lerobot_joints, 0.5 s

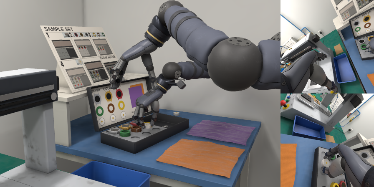R joints 40 68 -46 112 59 -58 15, 527 -321 94, 4 -8 -100, 92 40 0, 24, tips 15 26 124, 24 64 126, 6 67 125, -10 42 56, -22 42 51. L joints 89 5 -70 85 55 -91 58, 572 -88 285, 0 0 -100, -97 26 0, 96, tips 15 12 123, 21 -106 124, 4 -106 125, -13 -107 122, -28 -104 102. Torso joints 716. Base. Camera 584 754 432, -3 -98 -20, -100 3 0
{"right_j1.pos": 40.2, "right_j2.pos": 68.3, "right_j3.pos": -46.1, "right_j4.pos": 111.5, "right_j5.pos": 59.5, "right_j6.pos": -57.7, "right_j7.pos": 14.7, "right_grip.pos": 25, "right_thumb_x.pos": 14.6, "right_thumb_y.pos": 26.3, "right_thumb_z.pos": 124.1, "right_index_x.pos": 23.7, "right_index_y.pos": 64.0, "right_index_z.pos": 125.9, "right_middle_x.pos": 5.8, "right_middle_y.pos": 66.7, "right_middle_z.pos": 125.3, "right_ring_x.pos": -10.4, "right_ring_y.pos": 42.4, "right_ring_z.pos": 55.9, "right_little_x.pos": -22.0, "right_little_y.pos": 41.8, "right_little_z.pos": 50.8, "left_j1.pos": 89.1, "left_j2.pos": 5.4, "left_j3.pos": -70.2, "left_j4.pos": 85.1, "left_j5.pos": 54.6, "left_j6.pos": -91.3, "left_j7.pos": 58.1, "left_grip.pos": 100, "left_thumb_x.pos": 15.1, "left_thumb_y.pos": 12.0, "left_thumb_z.pos": 123.1, "left_index_x.pos": 21.1, "left_index_y.pos": -105.7, "left_index_z.pos": 124.2, "left_middle_x.pos": 4.0, "left_middle_y.pos": -106.2, "left_middle_z.pos": 125.3, "left_ring_x.pos": -12.5, "left_ring_y.pos": -106.9, "left_ring_z.pos": 121.6, "left_little_x.pos": -28.1, "left_little_y.pos": -104.4, "left_little_z.pos": 102.2, "t1.pos": 715.7, "forward.pos": 0.0, "left.pos": 0.0, "turn_left.pos": 0.0}

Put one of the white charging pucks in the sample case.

{"right_j1.pos": 44.9, "right_j2.pos": 59.6, "right_j3.pos": -50.0, "right_j4.pos": 100.0, "right_j5.pos": 64.8, "right_j6.pos": -55.8, "right_j7.pos": -1.4, "right_grip.pos": 9, "right_thumb_x.pos": 15.5, "right_thumb_y.pos": 33.9, "right_thumb_z.pos": 123.1, "right_index_x.pos": 22.8, "right_index_y.pos": 58.8, "right_index_z.pos": 124.6, "right_middle_x.pos": 6.8, "right_middle_y.pos": 62.4, "right_middle_z.pos": 124.1, "right_ring_x.pos": -10.6, "right_ring_y.pos": 42.6, "right_ring_z.pos": 55.8, "right_little_x.pos": -21.9, "right_little_y.pos": 41.8, "right_little_z.pos": 51.8, "left_j1.pos": 89.0, "left_j2.pos": 5.4, "left_j3.pos": -70.2, "left_j4.pos": 85.1, "left_j5.pos": 54.6, "left_j6.pos": -91.2, "left_j7.pos": 58.1, "left_grip.pos": 100, "left_thumb_x.pos": 15.1, "left_thumb_y.pos": 12.0, "left_thumb_z.pos": 123.1, "left_index_x.pos": 21.1, "left_index_y.pos": -105.7, "left_index_z.pos": 124.2, "left_middle_x.pos": 4.0, "left_middle_y.pos": -106.2, "left_middle_z.pos": 125.3, "left_ring_x.pos": -12.5, "left_ring_y.pos": -106.9, "left_ring_z.pos": 121.5, "left_little_x.pos": -28.1, "left_little_y.pos": -104.4, "left_little_z.pos": 102.2, "t1.pos": 716.3, "forward.pos": 0.0, "left.pos": 0.0, "turn_left.pos": 0.0}
